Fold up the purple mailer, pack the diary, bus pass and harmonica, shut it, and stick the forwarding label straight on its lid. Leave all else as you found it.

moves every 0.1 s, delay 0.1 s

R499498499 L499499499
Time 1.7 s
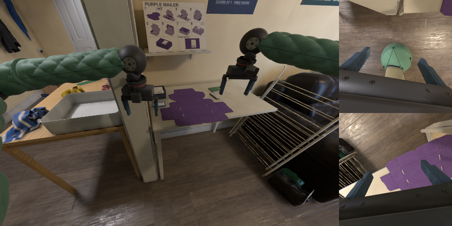C538 R578569375500600500400500505110e675532296 L471578346500600500600500495110e347539331

B500497501
B502491504
B504482509
B505472513
B507464516
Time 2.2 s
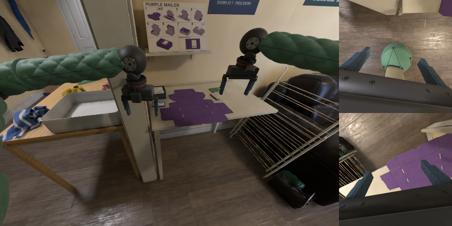C538 R579569375500600500400500505110e676532296 L471579347500600500600500495110e347539332

B509457519
B510450523
B511446525
B512442527
B512441527
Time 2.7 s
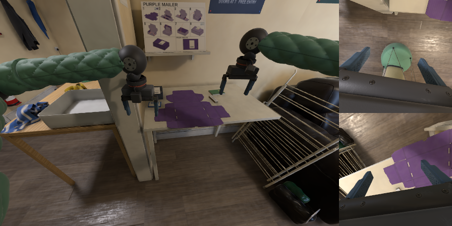C538 R578569375500600500400500505110e673532295 L471579347500600500600500495110e345539333

B513439528
B513441527
B511446525
B510449523
B509454521
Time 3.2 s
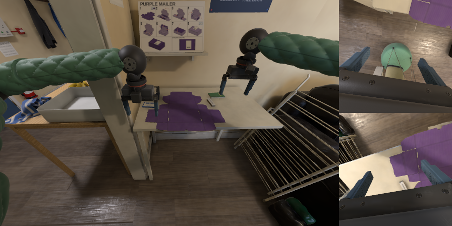C538 R578569375500600500400500505110e673532295 L470579346500600500600500495110e345539332

B508461518
B506470513
B504478510
B502488506
R498498498 B500494501
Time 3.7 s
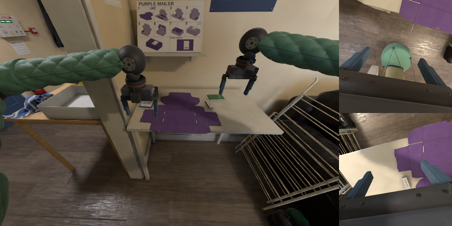C538 R578569375500600500400500505110e674531296 L470578346500600500600500496110e345539331

B496490500
B490480500
B485469500
B480459500
B476452500
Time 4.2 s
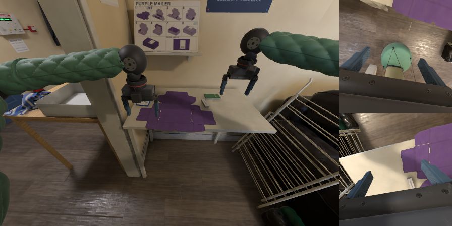C538 R579569374500600500400500505110e675532296 L472579346500600500600500495110e347539332

B474447500
B474446500
B474446500
B476450499
B479456499
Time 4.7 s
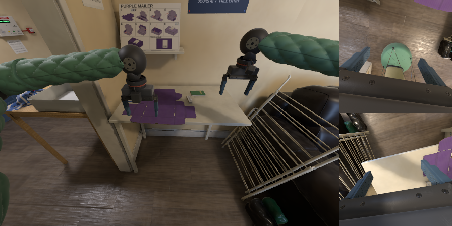C538 R578569375500600500400500505110e672532298 L471578347500600500600500496110e344539333

B483465500
B487473500
B493485500
hold
hold
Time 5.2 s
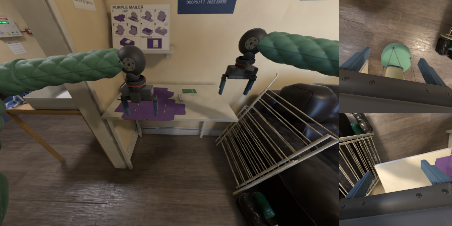C538 R577569376500600500400500505110e673532298 L470578347500600500600500496110e345540332

hold
hold
hold
R500499499 L500499498
R497499501501500500500
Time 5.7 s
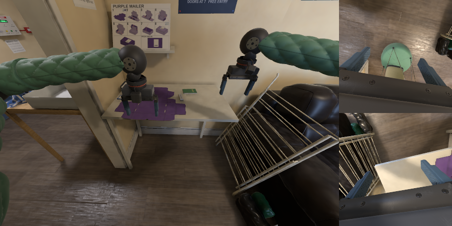C538 R578569375500600500400500505110e675532296 L471578346500600500600500495110e347539332

R496499504502500499500
R496499507503501499500
R496499511505502499500
R495499513506502498500
R494499516507501498500e491495512
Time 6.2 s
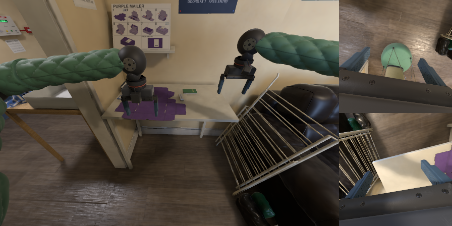C538 R577570379501600506400501507110e675532298 L471579346500600500600500495110e347539331

R492499520509501498500
R490498524511502498500
R489497526512502498500e488496516
R488496529513502498500e487495517
R486494531514501498500e486495518
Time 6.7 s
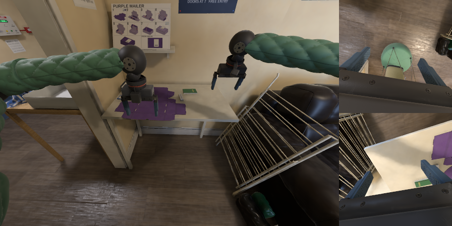C538 R573570391505598522401503510110e670529303 L471579346500600500600500495110e347539331

R484492533516501498500e484494519
R481490535518500498500e483494520
R479488536518499498500e483495520
R477486538519498498500e481495521
R474483538520497499500e480495521
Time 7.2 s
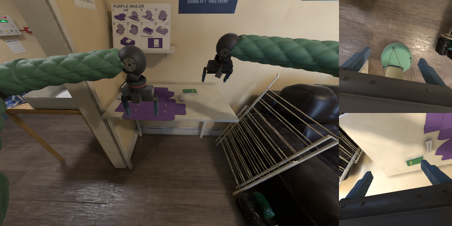C538 R563565412509585552401504512110e663525312 L471579346500600500600500495110e347539331

R471480538522495499500e479494521
R468478538523493499500e479495521 L500498499
R466476536522491498500e480497520
R463475535522488498500e479499520
R460474533523485497500e480501519
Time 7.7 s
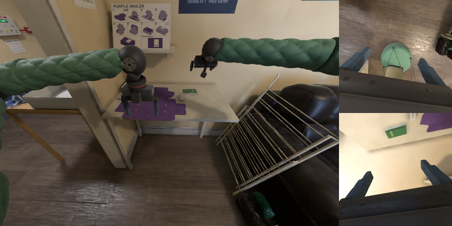C538 R546555433503559581400504500110e653520321 L471579346500600500600500495110e347539331

R458473531524482496500e481503518
R457474525523481494500e483506517
R454476521522479492500e484508517
R453480516522477490500e484510517
R452484509522476488500e485511516
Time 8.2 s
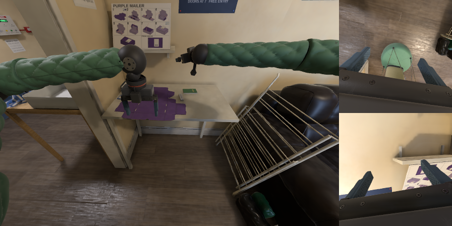C538 R522542448475523594407520470110e644520329 L471579346500600500600500495110e347539331

R451489503521475487500e484511516
R448493497520473485500e482512517
R446499490519472483500e481512517
R446504484517473483500e480511517
R448509480515473483500e480513517
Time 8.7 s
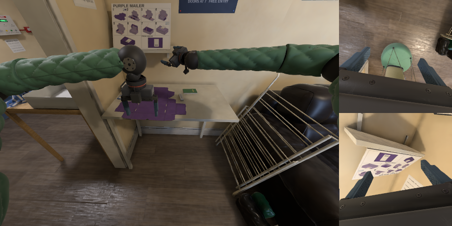C538 R494539448436504576439558446110e636522336 L471579346500600500600500495110e347539331

R451513477514473482500e479513517
R457517476512474482500
R461521474510475481500
R467525475508477480500e476511516
R474526477508479479500e475511516
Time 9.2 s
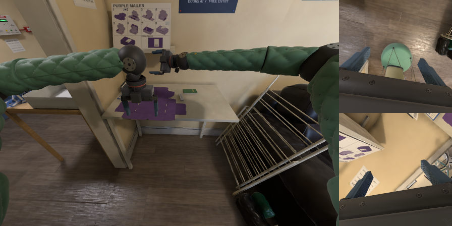C538 R469549435410517540492583445110e625525343 L471579346500600500600500495110e348539331

R480530479507480479500e476512515
R487532481506481478500e476513515
R492533484505483478500e476513514
R498534488505484477500e476512513
R502533492505486477500e475512513
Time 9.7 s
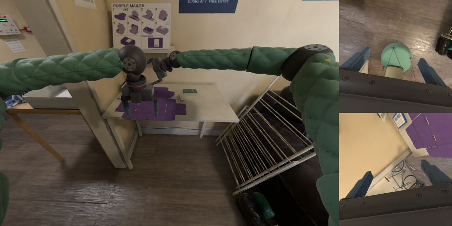C538 R461565427413547515538583459110e615526349 L471579346500600500600500495110e348539331

R506529494505488478500e477512512
R510527497504490478500e478509510
R513525499504491478500e477509510
R515522501503492479500e477510510
R516519503503494480500e479511509
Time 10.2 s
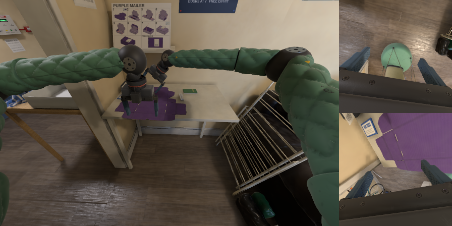C538 R465582425438579503577561479110e605529353 L471579346500600500600500495110e348539331

R517516504503495481500e478509509
R517513504503496482500e479508508
R517510505503497483500e480507507
R516507505502497484500e480508507
R516505505502498485500e482508506
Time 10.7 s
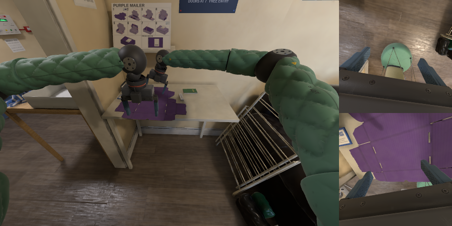C538 R475592428471596503595529490110e597530356 L471578346500600500600500495110e348539331

R514503504502499487500e483508506
R513502504502499489500e486509505
R512500503502499490500e486507505
R510500502501500491500e486506504
R508499502501500493500e487506504
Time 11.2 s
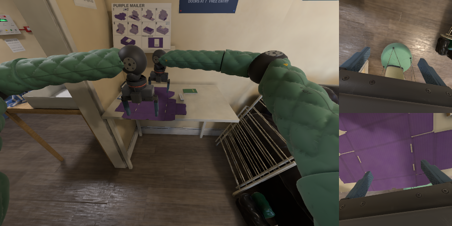C538 R481594430493600506599507493110e592532358 L471579346500600500600500495110e348539331

R506499501501500495500e489507504
R505499500501500497500e492506503
R504499500500500498500e493506502
R502498500500500499500
hold
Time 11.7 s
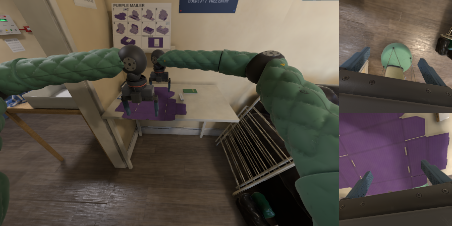C538 R484594432500600507600500493110e590532358 L471579346500600500600500495110e348539331

hold
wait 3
R502498498
R503497497
hold
hold
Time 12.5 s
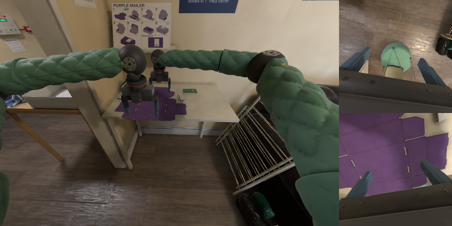C538 R484594431500600507600500493110e590532358 L471579346500600500600500495110e348539331

hold
L493508513501500500460
L486518527503501500460
L483522532504502500460
L483522533504501500460
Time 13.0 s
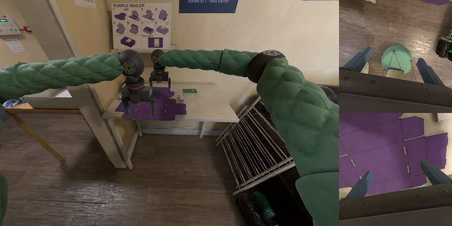C538 R484594431500600507600500493110e590532358 L467584354500600502600500494094e346542329

L484521531503501500473
L485520530503501500500e492514493
L491511518503501500500e496508496
L497503505e499504499
L501499499
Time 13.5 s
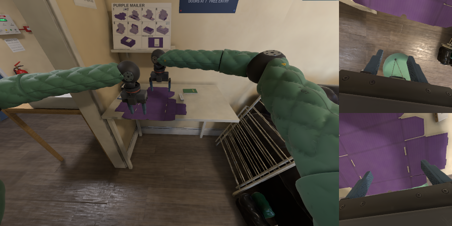C539 R484594431500600507600500493110e591532358 L459594368500600507600500493056e341549324

hold
hold
hold
L502497498
L503496498
L503497498
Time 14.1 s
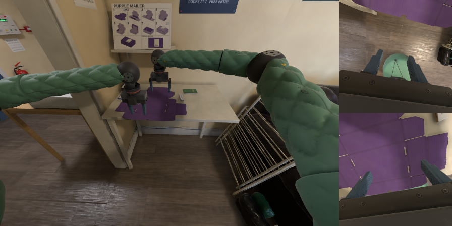C538 R484594431500600507600500493110e591532358 L460594367500600507600500493056e341549324

hold
hold
R500500501500500500480 L501502499501500500500
R494511512499500500500 L505517499507499500500
R487524525498500500500 L509534499514499499500
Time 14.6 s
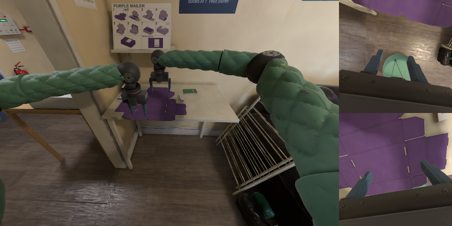C538 R484595432500600507600500493102e590532358 L460595367501600509600500493056e341549325

R483530531498500500500 L511542500518499499500
R484530532498500500500 L511543501519499499500
R485528531 L512542501520499499500e503526503
R486528529499500501500 L511541503520499499500e504527503
R487531526499500501500 L508539511517499499500e505527503
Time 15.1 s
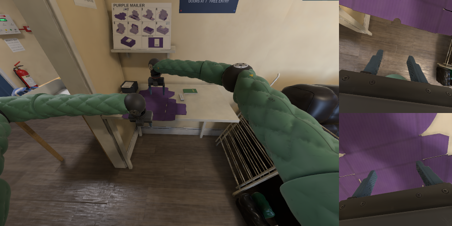C539 R475611449500600502600500493090e571543362 L466618368501591542600501495056e342560325

R490534521499500500500 L505534517514499499500e505525502
R494532512 L503521513509499499500
R498522502 L501506504
R502511488
R502508477500499500500
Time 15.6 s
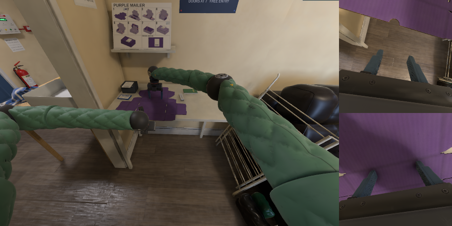C538 R471625457500600500600500493090e557554363 L468630374502583556600500497056e344570327

R501508472
R500508471
R500508471499499500500
R500508473
R502508489499498500500
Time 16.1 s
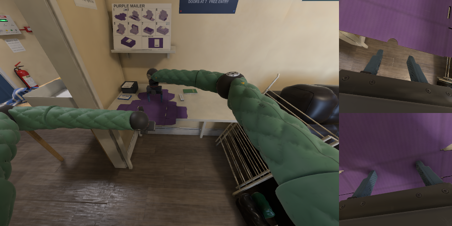C538 R471625445500600501600500494090e567552364 L467630374502583556600500497056e343570327

R504508504499498500500
R504508508
R503508504500499500500
hold
hold
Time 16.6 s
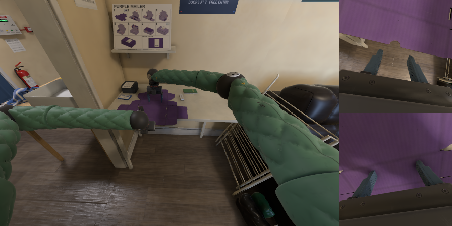C538 R472625445500600500600500496090e568553364 L467630375502583556600500497056e343570327

R502508500 L498498508500501500500
R501508499 L495496514500502500500
L496490511
L499481504
L501468504e499484501
